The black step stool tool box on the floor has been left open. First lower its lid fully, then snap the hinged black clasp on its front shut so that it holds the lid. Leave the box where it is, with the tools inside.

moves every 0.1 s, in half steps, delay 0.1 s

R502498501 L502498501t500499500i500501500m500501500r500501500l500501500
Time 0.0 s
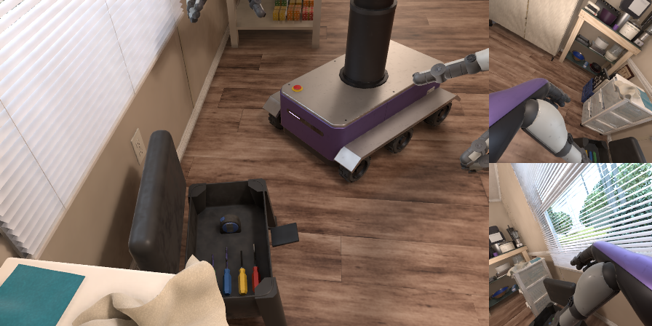C544 R476628556514546412407474472168t526482716i537682718m507683719r478684713l451681680e522671731 L589628413414551495476469592168t526518716i537318718m507317719r478316713l451319680e696663525

L481504504497506498500t500491501i500509501m500509500r500509500l500506504
L448510512490516496500t500488501i500514501m500512500r500512500l500508504
L419516515485524493500t500485501i500514500m500512500r500512500
L409518516484528492500t500487500i500512500m500512500r500512500
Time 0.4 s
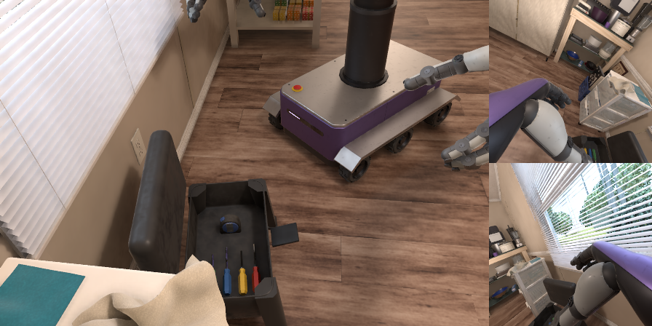C544 R476628556514546412407474472168t526482716i537682718m507683719r478684713l451681680e522671731 L581630414415553500484474595153t527508717i537330720m507327719r478326713l451326683e696663523

L407518519483528494500t500487500i500512500m500512500r500512500
L406520521482528495500t500487500i500513500m500512500r500512500l500502501
L404518520480528494500t500487500i500512500m500512500r500512500
L404518520479526496500t500488500i500512500m500512500r500512500
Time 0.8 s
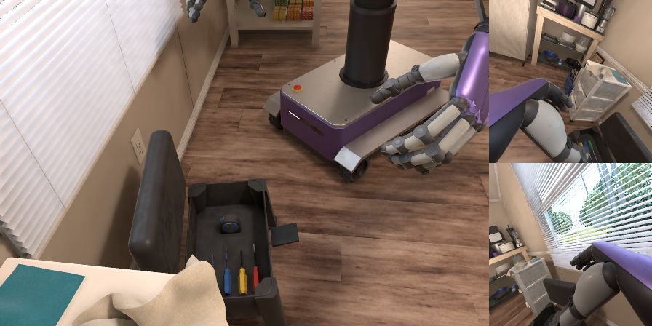C544 R476628556514546412407474472168t526482716i537682718m507683719r478684713l451681680e522671731 L560636419420559513506487599121t527491718i537346719m507342719r478341713l451329685e694661515

L404518520479524496500t500490500i500505500m500512500r500512500l501505502
L405518522478524498500t500497500i500505500m500505500r500505500l501512505
L404516520478524498500t500498500i500503500m500505500r500505500l501519506
L403518521478524498500t500498500m500501500l500518504
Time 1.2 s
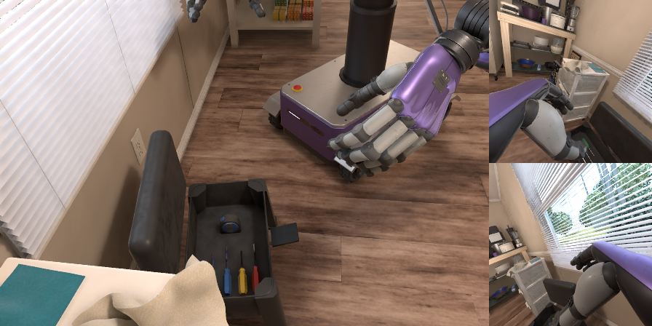C544 R476628556514546412407474472168t526482716i537682718m507683719r478684713l451681680e522671731 L539641424427566520527501596100t527481718i537355719m507354719r478353713l452338689e689659504

L402518523475522498500t500486500i500508500m500504500
L402518523475522498500t500497500i500502500m500501500
L402516523475522498500t500489499i500506499m500505499
L402516523475520498500t500507500i500496500m499500500
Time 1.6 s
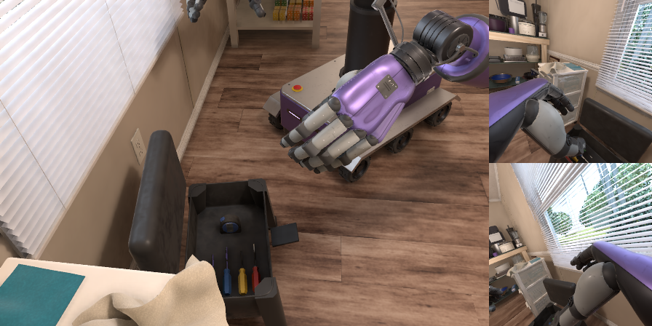C544 R476628556514546412407474472168t526482716i537682718m507683719r478684713l451681680e522671731 L517646429435573523547515587088t527473718i537361719m507357719r478356713l452353691e680656493

L401518525474520500500m500499500
L401516525472520499500
L401518525472518499500
L400516526472518499500
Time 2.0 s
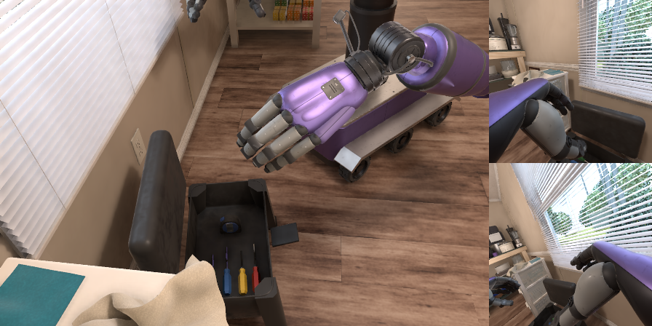C544 R476628556514546412407474472168t526482716i537682718m507683719r478684713l451681680e522671731 L495652434443580520564527572095t527478718i537358719m507357719r478356713l452353691e667653483

L400516526472518499500
L400516526472518499500
L402516527471518498500
L402516527471516498500
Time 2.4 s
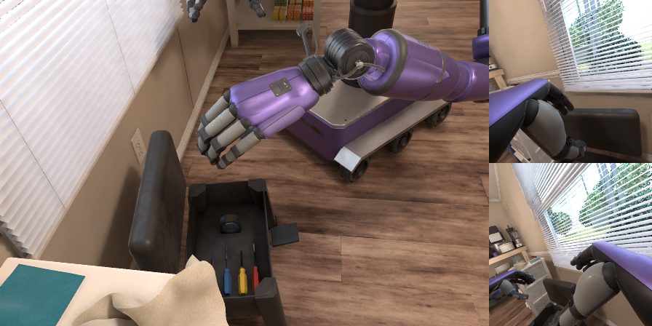C544 R476628556514546412407474472168t526482716i537682718m507683719r478684713l451681680e522671731 L474657439451586512576536554096t527479718i537357719m507357719r478356713l452353691e649650476

L402516527471516498500
L400518531471518498500
L399518528471518498500
L401516529471516498500
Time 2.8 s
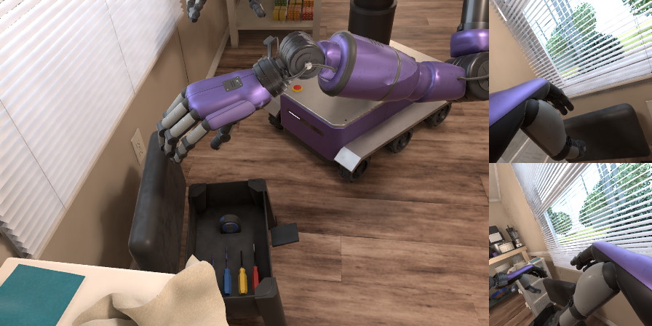C544 R476628556514546412407474472168t526482716i537682718m507683719r478684713l451681680e522671731 L452663444458591500586540533096t527479718i537358719m507357719r478356713l452353691e630646473

L401516529471516498500
L403516528471516498500
L412514527475514498500
L426512524477512499500
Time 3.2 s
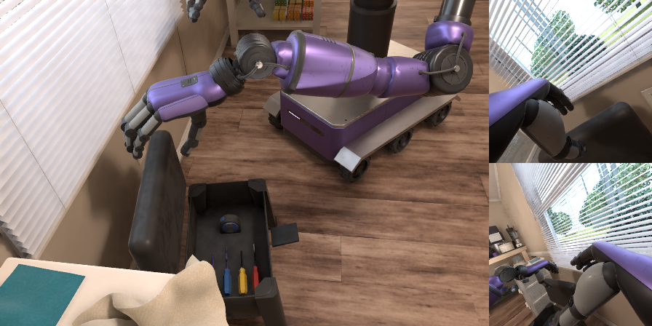C544 R476628556514546412407474472168t526482716i537682718m507683719r478684713l451681680e522671731 L430668448463592487592538512096t527479718i537357719m507357719r478356713l452353691e609639472

L451506516485508502500
hold
L501494503
L503496499498500506500
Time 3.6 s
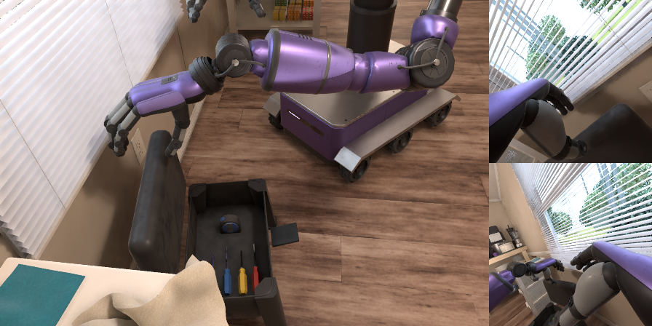C544 R476628556514546412407474472168t526482716i537682718m507683719r478684713l451681680e522671731 L422670450465591480593537504096t527479718i537357719m507357719r478356713l452353691e598635474

L501500503
hold
L501512503
L501538503
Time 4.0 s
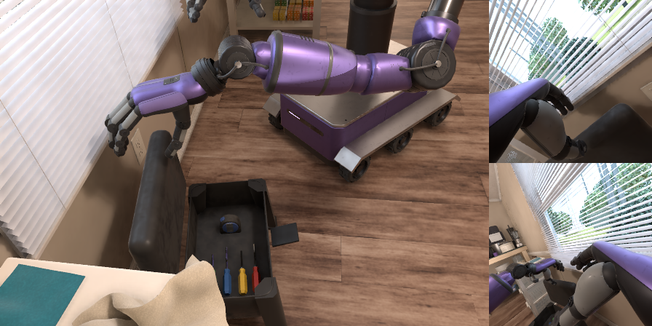C544 R476628556514546412407474472168t526482716i537682718m507683719r478684713l451681680e522671731 L422670450463591480592539504096t527479718i537357719m507357719r478356713l452353691e600637475

L501560503
L502564501
L503554502
L506548502
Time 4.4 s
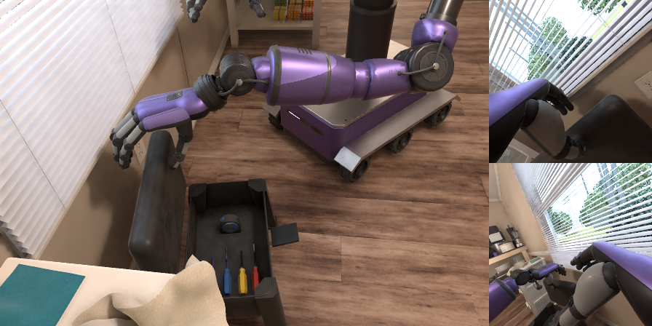C544 R476628556514546412407474472168t526482716i537682718m507683719r478684713l451681680e522671731 L422682451463591480592538504096t527479718i537357719m507357719r478356713l452353691e600639477

L512540503
L524534503
L540522504
L553514503501500503500
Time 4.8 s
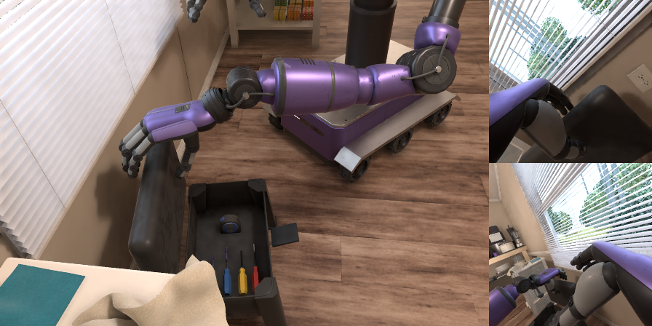C544 R476628556514546412408474472168t526482716i537682718m507683719r478684713l451681680e522671731 L425691451462590480592539504096t527479718i537357719m507357719r478355713l452353691e603643479

L569512504501500506500m500501500
L583516503503500507500m500502500
L590518503502500508500r500504500
L590520503502502508500r500504500
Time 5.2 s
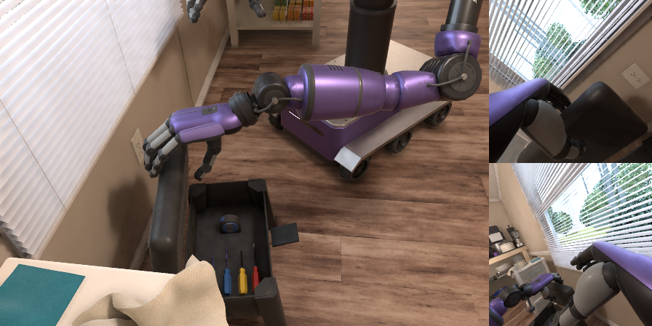C544 R476628556514546412408475472168t526482716i537682718m507683719r478684713l451681680e522671731 L440693451456588479589545504096t527479718i537357719m507356719r478354713l452353691e620649480

L589532505502500508500m500502500r500504500
L589542505502500508500
L584548506502500508500
L576552504502500508500
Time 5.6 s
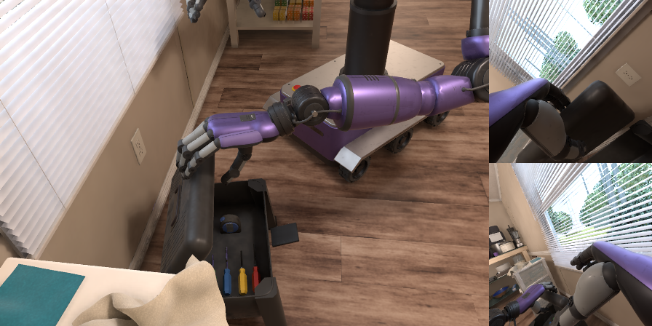C544 R476628556514546412408475472168t526482716i537682718m507683719r478684713l451681680e522671731 L459698452448583479584554503096t527479718i537357719m507357719r478357713l452353691e644655482

L564554503503500507500r500499500
L556554502503500507500
L544550502501500506500r500498500
L534544503501500503500
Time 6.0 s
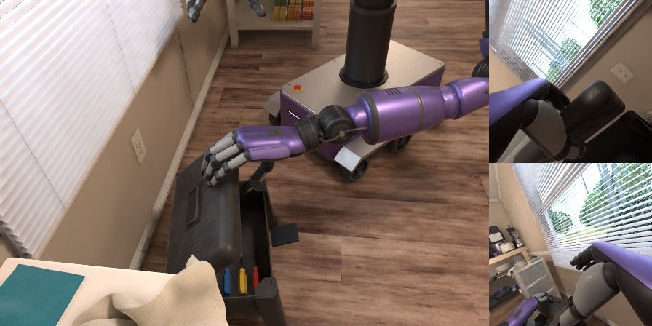C544 R476628556514546412408474472168t526482716i537682718m507683719r478684713l451681680e522671731 L473709453441578480579561503096t527479718i537357719m507358719r478357713l452353691e660657487

L518528502500500500500m500499500
L506512502
hold
hold
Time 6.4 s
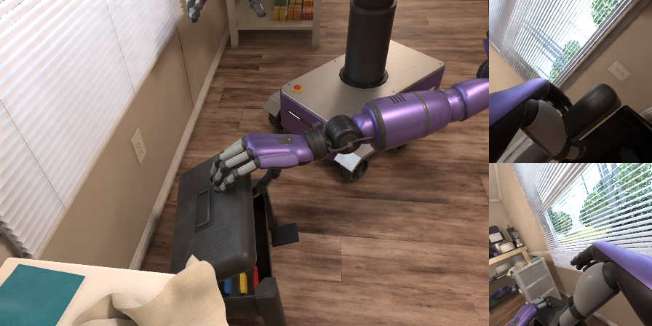C544 R476627556514546412408474472168t526482716i537682718m507683719r478684713l451681680e522671731 L476714453439577480578563503096t527479718i537357719m507357719r478356713l452353691e664657488

L502500501t500501500i500499500m500499500r500499500l500499500
L502512501500500496500t500510500i500491500m500491500r500491500l500491500
L501530503500500493500t500521500i500482500m500482500r500482500l501488499
L501540503501500491500t500525500i500478500m500476500r500477500l501485495
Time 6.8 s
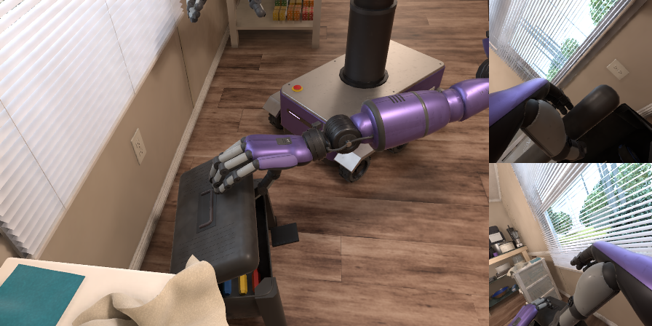C544 R476627556514546412407474472168t526482716i537682718m507683719r478684713l451681680e522671731 L476717453442579480580560503107t526485718i537352720m507352719r478351713l451345691e664657488

L502540501502500489500t500525500i500475500m500475500r500480499l500480491
L503534499501500491500t501515500i500482500m500478500r500482500l499481491
L503534502500500493500t500512498r500488500l499488495
L507532504499500494500t500506498i500495499r500490500
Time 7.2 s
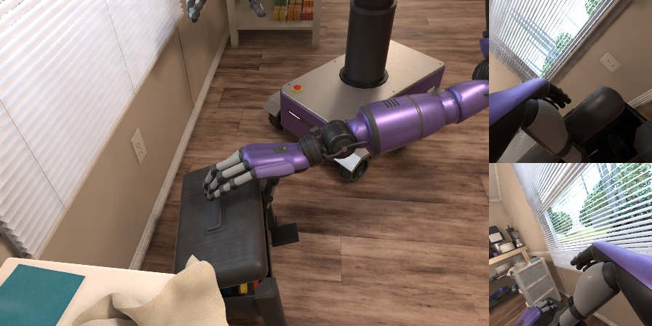C544 R476627556514546412407474472168t526482716i537682718m507683719r478684713l451681680e522671731 L477726453447583481584554504168t526518716i537322720m507320720r478323713l452323682e660657487

L508530503i500496499l500498499
L508526503m500499500l500498499
L508522503t500498501
L504516500
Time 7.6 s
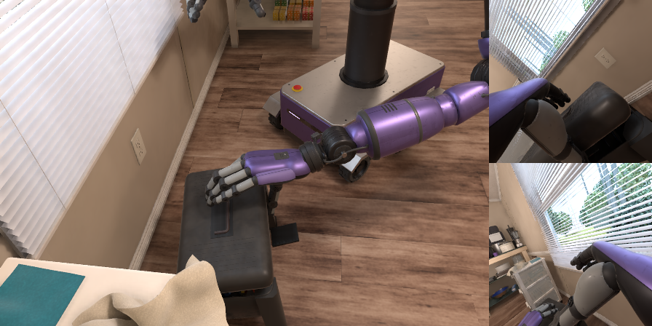C544 R476628556514546412407474472168t526482716i537682718m507683719r478684713l451681680e522671731 L478733453449583480585553503168t526523714i537318718m507317720r478317713l451319680e660657487

L502512501t500495502
L500508500t500494502
L500506500
L499504502t501494502
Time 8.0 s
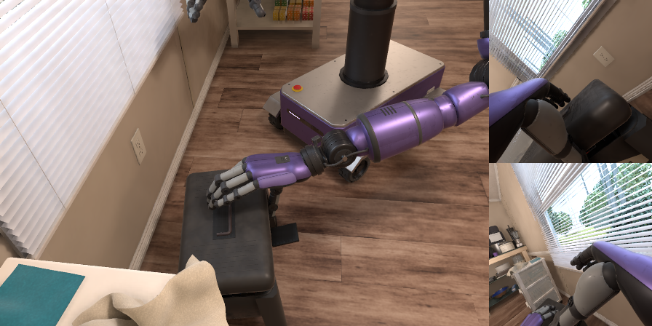C544 R476628556514546412407474472168t526482716i537682718m507683719r478684713l451681680e522671731 L479736453449584480585553503168t526522715i537317718m507317720r478317713l451319680e659658488

L499502502t500493502
L499502502
L499502502t500493502
L499502502t500493502
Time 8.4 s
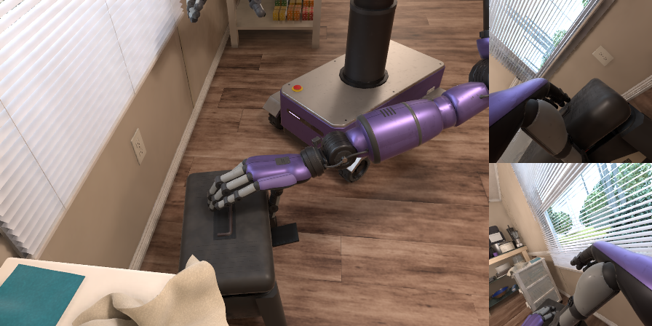C544 R476627556514546412407474472168t526482716i537682718m507683719r478684713l451681680e522671731 L479738453449584480585552504168t526520716i537317718m507317720r478317713l451319680e659658488

L499502502
L497504501
L497504501501500503500
L501502503t501493502
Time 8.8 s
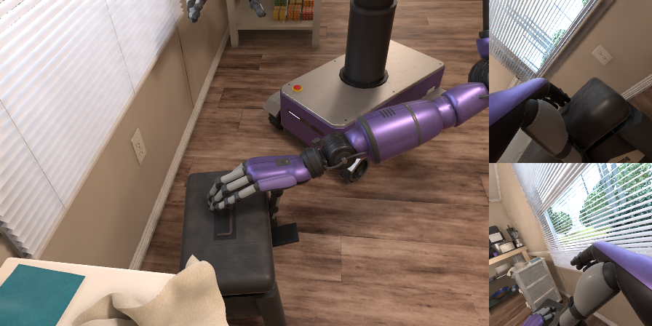C544 R476628556514546412407474472168t526482716i537682718m507683719r478684713l451681680e522671731 L479739453450584480585552504168t526519716i537317718m507317720r478317713l451319680e659658488

L503500502500500504500
L508498503499500509500
L510498504499500509500t501495501
L515500502500500512500
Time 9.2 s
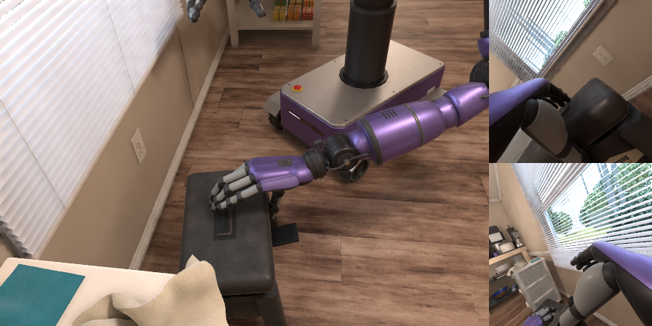C544 R476628556514546412407474472168t526482716i537682718m507683719r478684713l451681680e522671731 L480739453447583480584554504168t526516717i537317718m507317720r478316713l451319680e660658489

L518498502499500513500
L527500503500500514500t502498500
L534500503499500516500t501502500
L539502501499500521500t500505499
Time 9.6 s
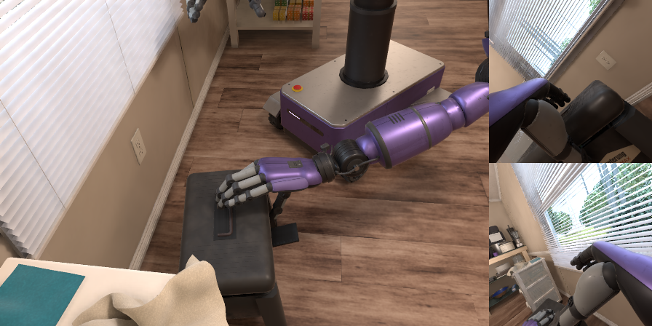C544 R476628556514546412407474472168t526482716i537682718m507683719r478684713l451681680e522671731 L485739453439577480578562503168t527513717i537317718m507317720r478316713l451319680e664658490

L546504503500500522500t499505499
L550508504500500522500
L554512504499500521500
L560516503499500521500
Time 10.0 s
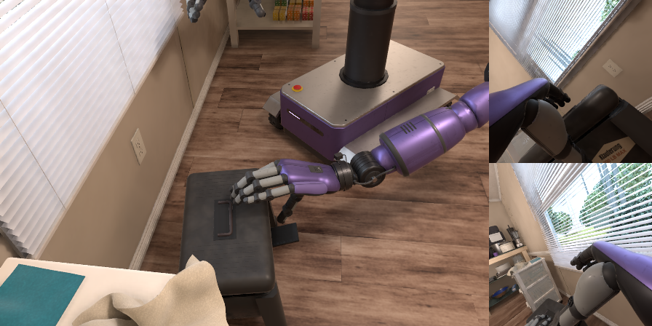C544 R476628556514546412408474472168t526482716i537682718m507683719r478684713l451681680e522671731 L494739454427565479566575503168t527518716i537317718m507317720r478316713l451319680e671658493

L563520498500500519500
L556520483500500514500
L542516468500500507500
L525506454502500501500
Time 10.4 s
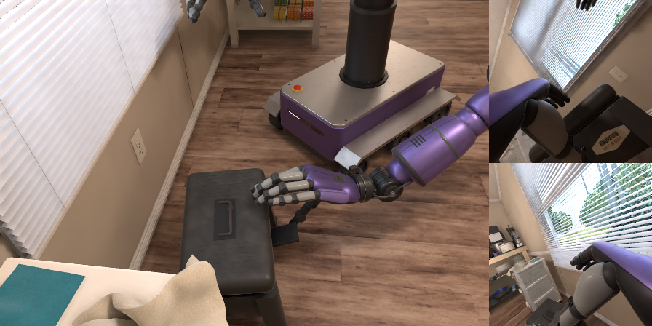C544 R476628556514546412407474472168t526482716i537682718m507683719r478684713l451681680e522671731 L506742452418553479554584502168t526518716i537317718m507317720r478316713l451319680e674659495

L510494447
L499478454
L494464465
L491450480
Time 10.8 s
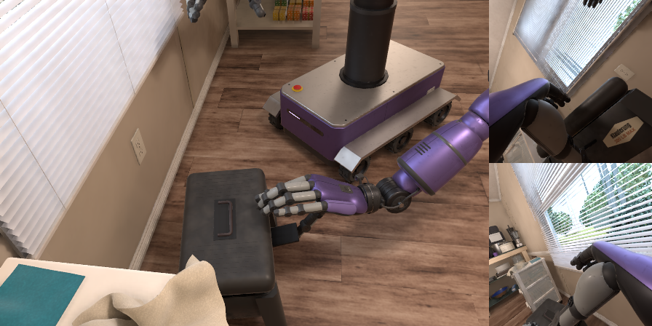C544 R476628556514546412407474472168t526482716i537682718m507683719r478684713l451681680e522671731 L508740442417553480553585502168t526518716i537317718m507317720r478316713l451319680e672657490

L489442491
L483440496
L475444498e491492485
L465456499
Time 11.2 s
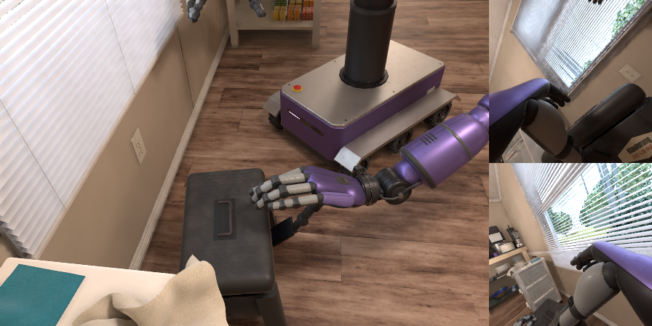C544 R476628556514546412407474472168t526482716i537682718m507683719r478684713l451681680e522671731 L504728440419555479555583503168t526519716i537317718m507317720r478316713l451319680e677653487

L461466499
L465478499
R502498501 L469482499
L477488502
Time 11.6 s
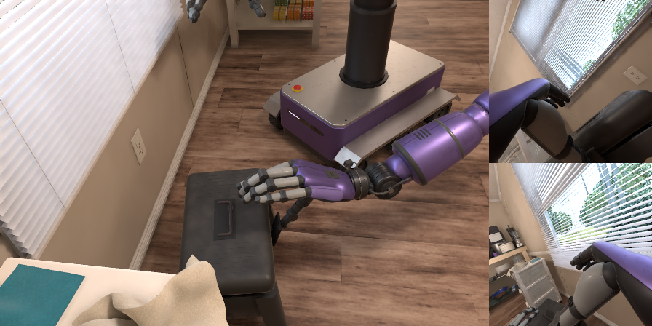C544 R476628556514546412407474472168t526482716i537682718m507683719r478684713l451681680e522671731 L496722439419554479555583503168t526519716i537317718m507317720r478316713l451319680e674653485

L483490501
hold
hold
L502498501
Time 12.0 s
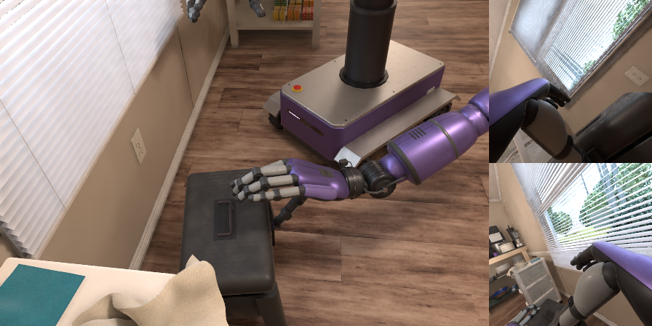C544 R476628556514546412407474472168t526482716i537682718m507683719r478684713l451681680e522671731 L493721439418554479555584502168t526519716i537317718m507317720r478316713l451319680e672653485

hold
hold
hold
L502496501
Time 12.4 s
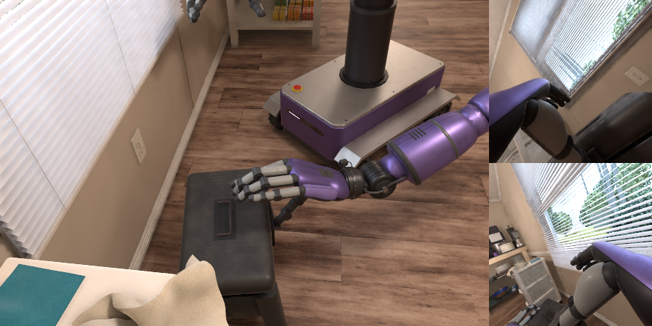C544 R476628556514546412407474472168t526482716i537682718m507683719r478684713l451681680e522671731 L493721439418554479554584502168t526519716i537317718m507317720r478316713l451319680e671653485

hold
L502496501
hold
hold
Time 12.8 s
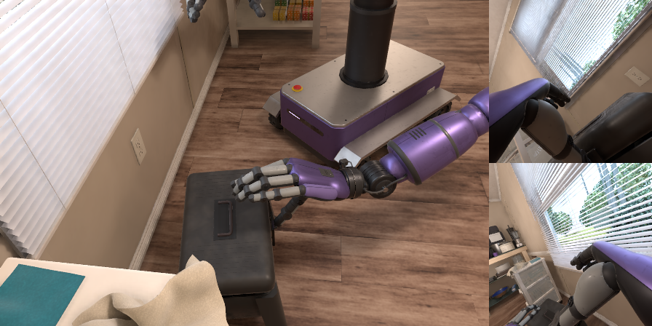C544 R476628556514546412407474472168t526482716i537682718m507683719r478684713l451681680e522671731 L493720439418554479554584502168t526519716i537317718m507317720r478316713l451319680e672653485

hold
L520492506
L541484510500500496500
L558468513500500488500
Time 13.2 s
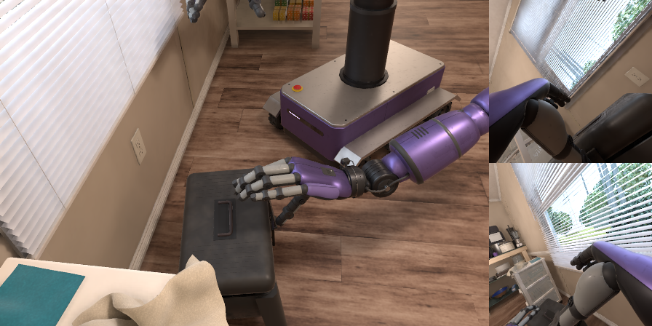C544 R476628556514546412407474472168t526482716i537682718m507683719r478684713l451681680e522671731 L496720440419555479555583503168t526519716i537317718m507317720r478316713l451319680e673653485

L561452516502502482500
L566438516502504478500
L566428516502504478500
L560426514504504479500
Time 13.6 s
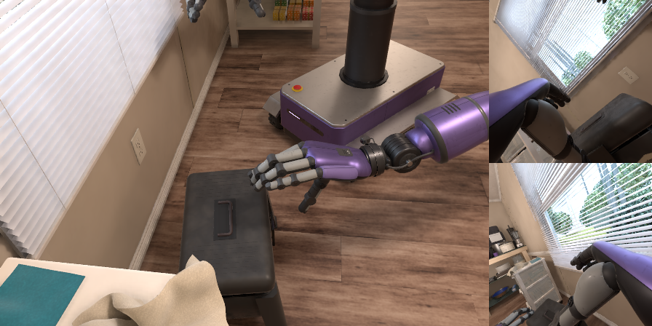C544 R476628556514546412408474472168t526482716i537682718m507683719r478684713l451681680e522671731 L510710443429568480569572504168t526519716i537317718m507317720r478316713l451319680e693644483

L548430514503504481500
L536442511501504487500
L527456510501504491500
L516478505
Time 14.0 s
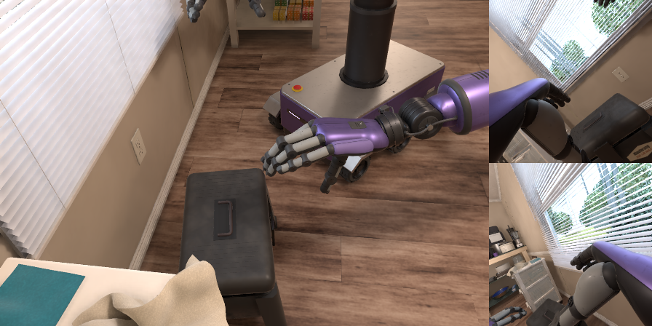C544 R476628556514545412407474472168t526482716i537682718m507683719r478684713l451681680e522671731 L521697445441579483580560504168t526519716i537317718m507317720r478316713l451319680e707632479

hold
L499502502
hold
hold
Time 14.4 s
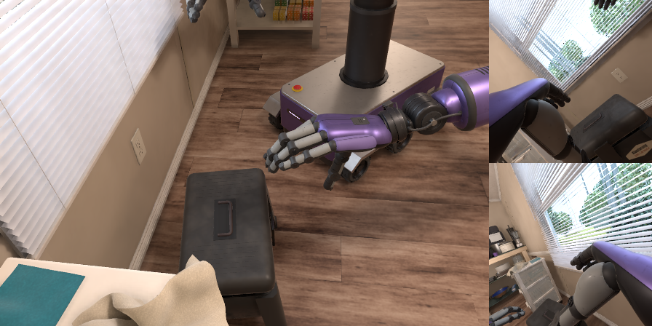C544 R476628556514546412407474472168t526482716i537682718m507683719r478684713l451681680e522671731 L522695446441579484580560503168t526519716i537317718m507317720r478316713l451319680e709629477

L502496501500500500500
hold
hold
hold
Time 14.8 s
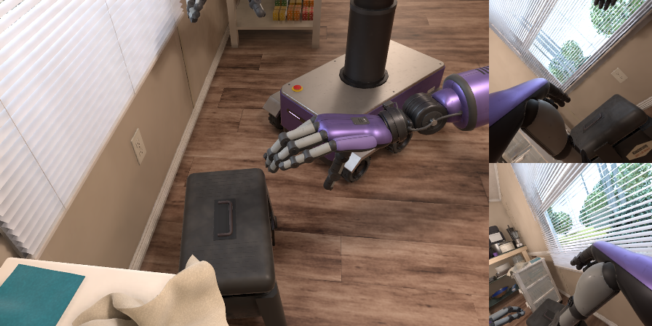C544 R476628556514546412407474472168t526482716i537682718m507683719r478684713l451681680e522671731 L522695446441579484580560503168t526519716i537317718m507317720r478316713l451319680e709628476

hold
hold
hold
hold
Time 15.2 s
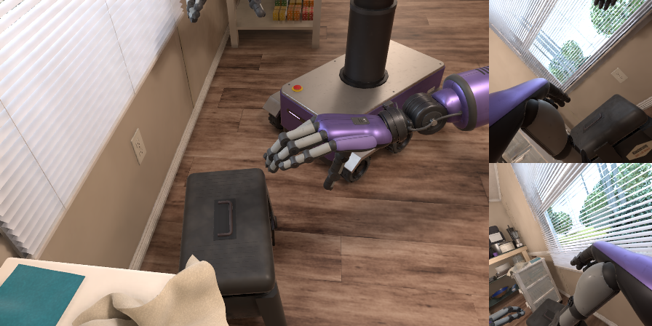C544 R476628556514546412407474472168t526482716i537682718m507683719r478684713l451681680e522671731 L522695446441579484580560503168t526519716i537317718m507317720r478316713l451319680e709628476

hold
hold
hold
hold
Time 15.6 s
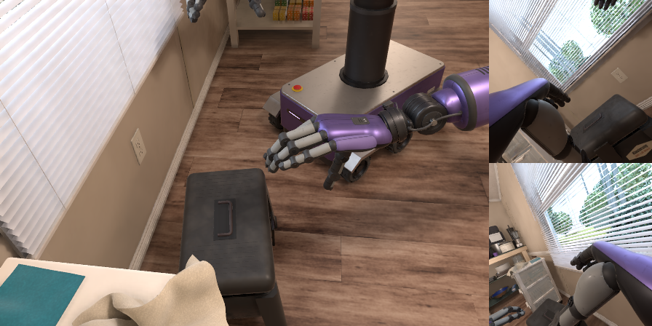C544 R476628556514546412407474472168t526482716i537682718m507683719r478684713l451681680e522671731 L522695446441579484580560503168t526519716i537317718m507317720r478316713l451319680e709628476

hold
hold
hold
hold
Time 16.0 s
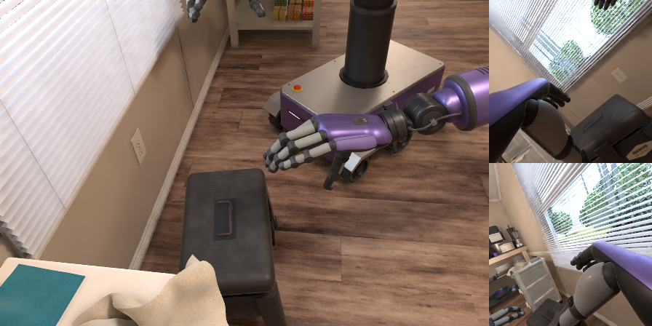C544 R476628556514546412407474472168t526482716i537682718m507683719r478684713l451681680e522671731 L522695446441579484580560503168t526519716i537317718m507317720r478316713l451319680e709628476

hold
hold
hold
hold
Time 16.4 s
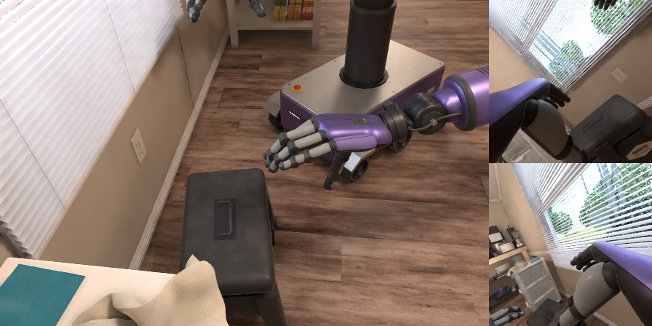C544 R476628556514546412407474472168t526482716i537682718m507683719r478684713l451681680e522671731 L522695446441579484580560503168t526519716i537317718m507317720r478316713l451319680e709628476

hold
hold
hold
hold
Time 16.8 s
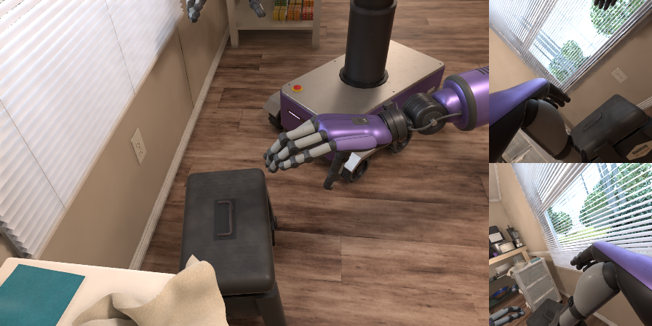C544 R476628556514546412407474472168t526482716i537682718m507683719r478684713l451681680e522671731 L522695446441579484580560503168t526519716i537317718m507317720r478316713l451319680e709628476

hold
hold
hold
hold
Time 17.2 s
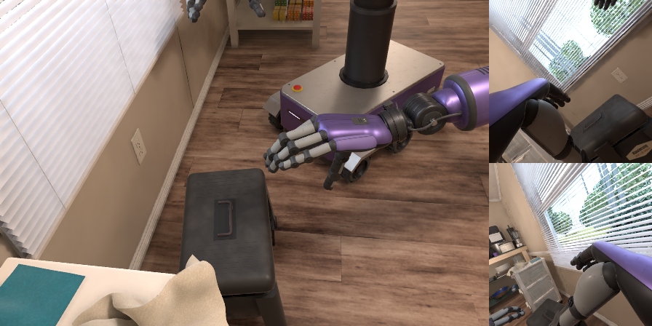C544 R476628556514546412407474472168t526482716i537682718m507683719r478684713l451681680e522671731 L522695446441579484580560503168t526519716i537317718m507317720r478316713l451319680e709628476

hold
hold
hold
hold
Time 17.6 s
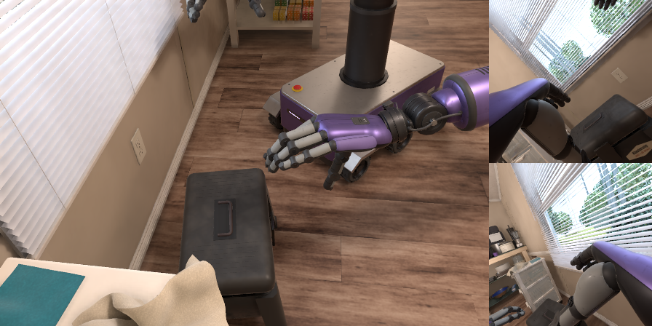C544 R476628556514546412407474472168t526482716i537682718m507683719r478684713l451681680e522671731 L522695446441579484580560503168t526519716i537317718m507317720r478316713l451319680e709628476

hold
hold
hold
hold
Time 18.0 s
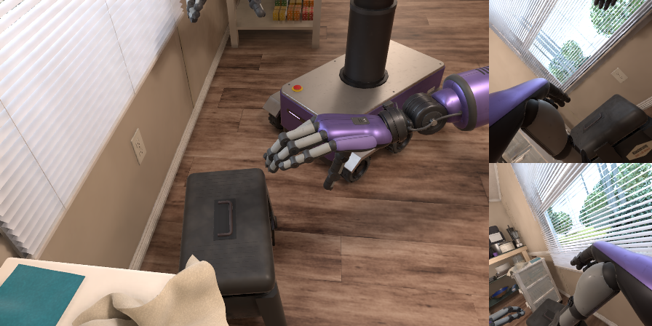C544 R476628556514546412407474472168t526482716i537682718m507683719r478684713l451681680e522671731 L522695446441579484580560503168t526519716i537317718m507317720r478316713l451319680e709628476

hold
hold
hold
hold
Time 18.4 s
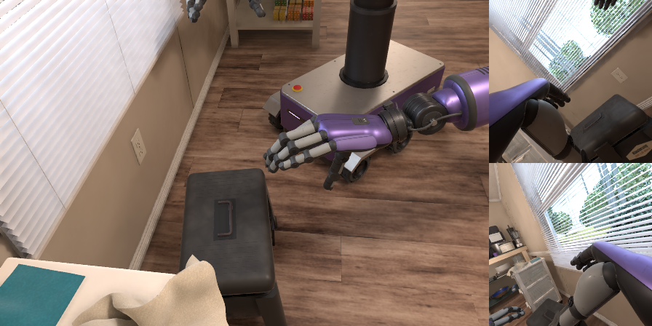C544 R476628556514546412407474472168t526482716i537682718m507683719r478684713l451681680e522671731 L522695446441579484580560503168t526519716i537317718m507317720r478316713l451319680e709628476

hold
